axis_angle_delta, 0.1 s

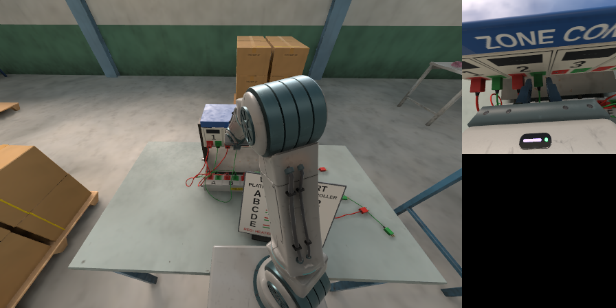R 603 130 246, 60 -1 -80, -2 -100 0, 29. Base. Camera 5 151 766, 71 1 -70, 1 -100 0

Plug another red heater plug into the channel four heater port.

position: -1.2 -0.5 2.2; rotation: 0.77 -0.08 -0.63 0.3
base: 0.0 0.0 0.0
